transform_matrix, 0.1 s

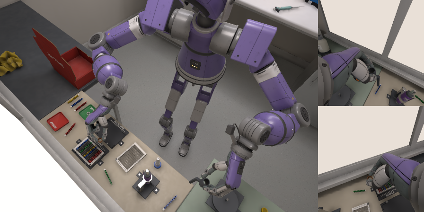R 554 -206 996, 50 44 -75, 66 -76 0, 6, tips 15 32 124, 16 61 125, 7 45 64, -10 42 57. L 540 224 1078, 36 -55 -75, -84 -54 0, 21, tips 15 -29 125, 21 -65 125, 4 -65 125, -12 -60 122. Base. Camera 751 128 1737, -51 -22 -83, -45 89 4
right matrix: 0.565 0.655 0.501 0.554 0.488 -0.755 0.437 -0.206 0.665 -0.002 -0.747 0.996; gripper: 0.006; thumb: 0.015 0.032 0.124; index: 0.016 0.061 0.125; middle: 0.007 0.045 0.064; ring: -0.010 0.042 0.057
left matrix: 0.403 -0.843 0.357 0.540 -0.636 -0.538 -0.553 0.224 0.658 -0.004 -0.753 1.078; gripper: 0.021; thumb: 0.015 -0.029 0.125; index: 0.021 -0.065 0.125; middle: 0.004 -0.065 0.125; ring: -0.012 -0.060 0.122
base: 0.000 0.000 0.000

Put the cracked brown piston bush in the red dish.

right matrix: 0.640 0.520 0.565 0.548 0.390 -0.854 0.344 -0.272 0.661 0.001 -0.750 0.983; gripper: 0.000; thumb: 0.017 0.039 0.122; index: 0.016 0.054 0.123
left matrix: 0.403 -0.842 0.358 0.540 -0.636 -0.539 -0.553 0.224 0.658 -0.005 -0.753 1.078; gripper: 0.006; thumb: 0.017 -0.038 0.122; index: 0.020 -0.059 0.123; middle: 0.004 -0.063 0.125
